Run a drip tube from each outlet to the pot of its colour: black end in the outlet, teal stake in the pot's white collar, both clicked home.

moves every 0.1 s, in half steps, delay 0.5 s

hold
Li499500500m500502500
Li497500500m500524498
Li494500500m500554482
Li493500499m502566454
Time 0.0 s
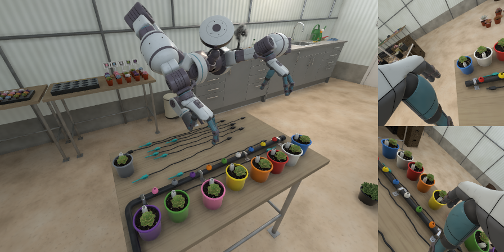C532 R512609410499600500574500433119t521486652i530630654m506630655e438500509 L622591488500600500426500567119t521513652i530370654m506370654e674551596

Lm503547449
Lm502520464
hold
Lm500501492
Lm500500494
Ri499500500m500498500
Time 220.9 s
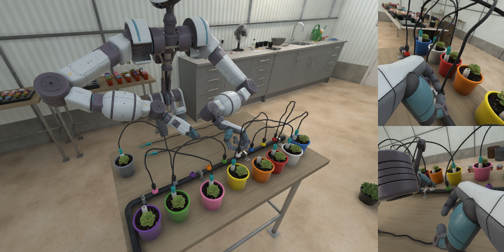C532 R506636447563571532545500411010t524536633i526580635m509554593e355561427 L558641415509572431401500488000t526456633i527428635m509444579e599609535

L498500498
hold
hold
hold
Ri500501500 Lt503475484i505524484
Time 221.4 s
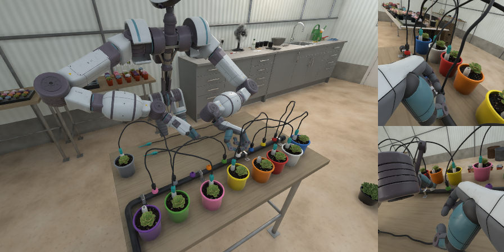C532 R506637447563571532545500411010t524536633i526580635m509554593e355561427 L558643415508573432401500488000t526456633i527428635m509444579e599609535

Rt500496500i500504500 L498500500t501487494i502512494
Rt500495500i499505500 Lt500501500i500501500
Li500499500
R498500500 L498500500t500501500
Ri500501500 Lt500501500i500499500
Lt500502500i500499500
Lt500506499i499495499m500500501
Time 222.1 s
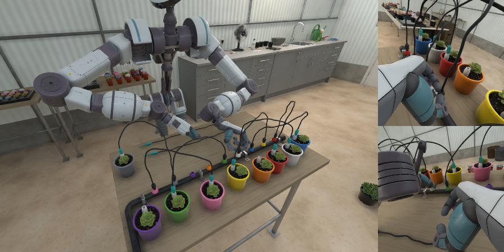C532 R506636447563571532545500411012t524535633i526581635m509554593e355561427 L558642414508573432401500488000t526456634i527428635m509444579e599609535

Lt500508500i499491499m500501506
Lt499510501i498489499m500500507
Lt499506500i499494500m500500507
Lm500500507
Lm500501506
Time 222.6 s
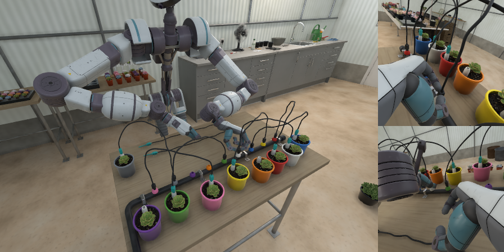C532 R506636447563571532545500411018t524531633i525585635m509554593e355560428 L558642414508573432401500488003t525458634i527425636m509444579e599609535

L500500500m500501505
R498502500 L500498502
R488502500499502506500 L498484512502502500500
R475504498494504515500 L495462529508504499500e517484505
R470502493492506526500 L500454547515506495500e528474508
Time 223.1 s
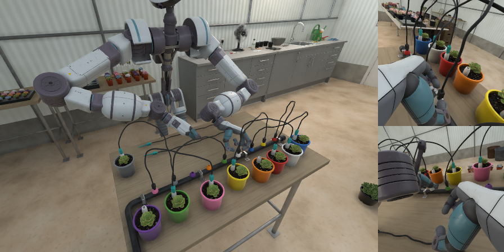C532 R506636447563571532545500411018t524531633i525585635m509554593e355560428 L558642414508573432401500488019t524469633i525415635m509444588e599609535

R473504486491508532500 L506464558527510491500e534468510
R478506479490508536500 L513482565535514490500e535466516
R482506475490508538500 L518492570537516490500e536464522
R481508471490508538500 L521500574537516490500e537466526
R479508471490508538500 L521504576537514490500e533468529
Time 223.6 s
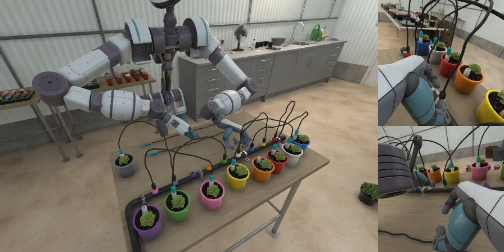C532 R503637446560574530544501410018t524531633i525585635m509554593e355559427 L558639417507574433401501489018t524469633i525415635m509445593e600608535

R479506473490508534500 L518504570535514492500e526472524
R484504476491506530500 L512504559529512493500e521476519
R485506480494506525500 L508508549525510494500e527460504
R485504480494506525500 L508506547525510494500e541422479
R483504481492506526500 L509504551527510493500e549394465
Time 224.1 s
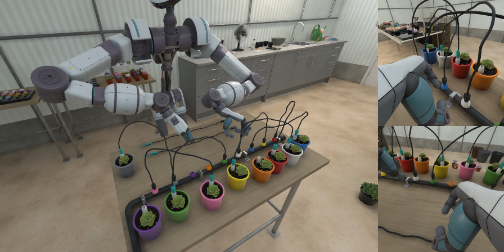C532 R497639441538590521536506407018t524531633i525585635m509554593e362552421 L561635434508588454401510502018t524469633i525415635m509445593e609599540

R481508483492506528500 L510508557529510493500e545396464
R475508484491506530500 L510510561531512493500e535402466
R465508488490508534500 L510514569535514492500e529406467
R452506494490508536500 L509512576537514492500e522410464
R441508502490508536500 L505514578537514492500e513416459
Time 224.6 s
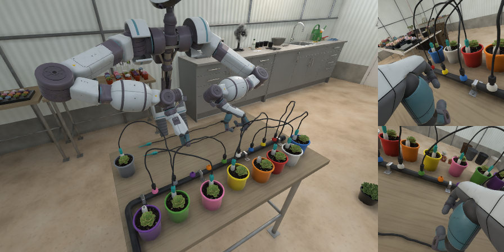C532 R491641435517598513529508405018t524531633i525585635m509554593e372549415 L564636450511596475402515516018t524469633i525415635m509445593e617588543

R427508514490508536500 L501514577539514491500e506424452
R415506524490508536500 L497512576539514489500e497430444
R407506536490508536500 L491512579539514489500e486436431
R406506542490508536500 L485512580539514489500e478442420
R406506546492508534500 L475512581539514489500e468450406
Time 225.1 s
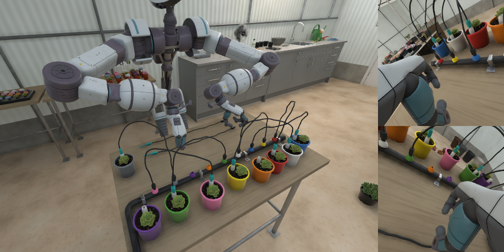C532 R482643431491599506520508402018t524531633i525585635m509554593e382547410 L567639468518598499406517531018t524469633i525415635m509445593e626564534

R407506548493508532500e516524499 L467510581539514489500e451460393
R409506550493508530500e550490483 L460508578539514489500e438472387
R413508549493508530500e596460470 L458510574539514489500e428490388
R435512533494506523500e599462473 L467516556537514492500e434506408
R457522521497504517500e571490486 L479528532533512492500e446520434
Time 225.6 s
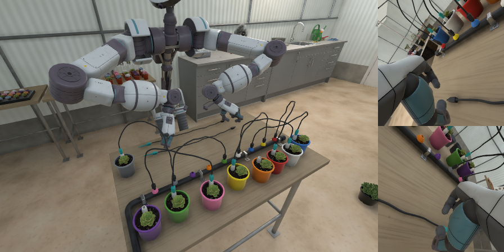C532 R460644438463593500511505401018t524531633i525585635m509554593e386549409 L566643489529592526413514547018t524469633i525415635m509445593e624548520

R478522512500502510500e536508496 L490524512521508494500e467520463
L494510503
L496502503504500499500
hold
hold
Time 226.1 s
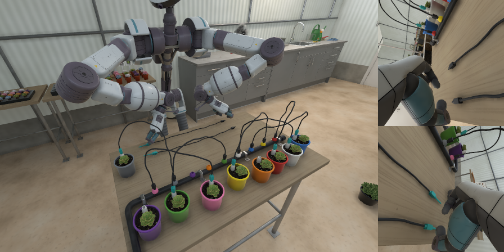C532 R438646449443582498505500400018t524531633i525585635m509554593e400546405 L559645509542577548421505561018t524469633i525415635m509445593e610543495

hold
R500502500
hold
R500502500
hold
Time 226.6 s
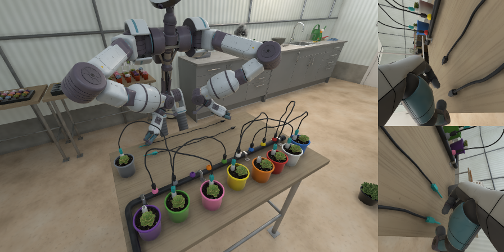C532 R435648451439579498504500400018t524531633i525585635m509554593e404547405 L557647511546570555423500564018t524469633i525415635m509445593e605546490

hold
R500522502498500500500 L502524498498494502500
R500544502498498500500 L500546498498490502500
R500548502e517530503 L500550500500492500500
R502530498e511514502 L500532500500496500500
R500514498500500498500e504504501 L500514500
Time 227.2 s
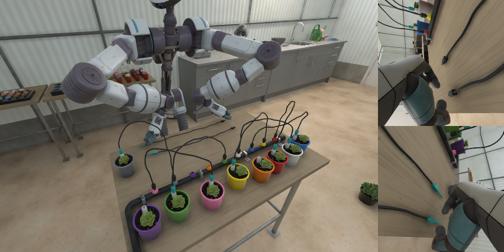C532 R435648451439579498504501400018t524531633i525585635m509554593e404547405 L557647511546570554423500564018t524469633i525415635m509445593e605546490

R498506502
hold
hold
Ri500499501 Li500501501
Rt500503500i500497500 Lt500497500i500503500
